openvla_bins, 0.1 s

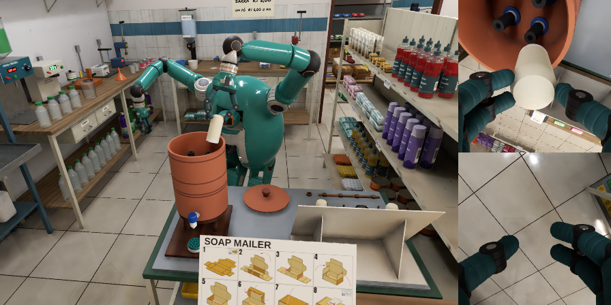R -484 -122 1727, 4 88 48, 79 27 -55, 28, tips 0 -23 145, 12 22 146, -12 22 147. L -37 -126 1046, -22 96 16, 97 19 18, 34, tips 0 26 145, 12 -26 146, -12 -25 146. Base. Camera 1666, -4 -88 -47

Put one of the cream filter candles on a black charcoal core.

128 128 128 128 128 128 57 128 128 128 128 128 128 128 128 128 125 129 129 129 126 127 39 128 128 128 128 128 128 128 128 128 128 128 128
